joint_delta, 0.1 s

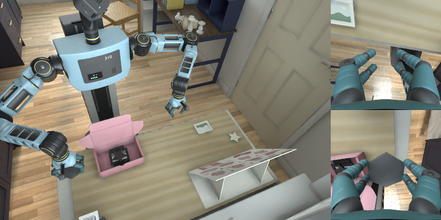R joints 51 63 -50 112 -104 100 -33, 439 -292 175, 0 0 -100, -26 -97 0, 70, tips 19 -43 131, 19 44 131, -19 44 131, -19 -44 131. L joints 66 81 -76 129 -99 85 -43, 363 298 149, -1 0 -100, 0 -100 0, 39, tips 19 27 131, 19 -28 131, -19 -28 131, -19 27 131. Torso joints 678. Base. Camera 925 -191 1051, -51 38 -77, 51 85 8

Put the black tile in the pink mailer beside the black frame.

R500500500501500501501485t500511500i500482499m500479499r500520499 L500502500502500499500501t500500500i500500500m500500499r500500500 B506488455
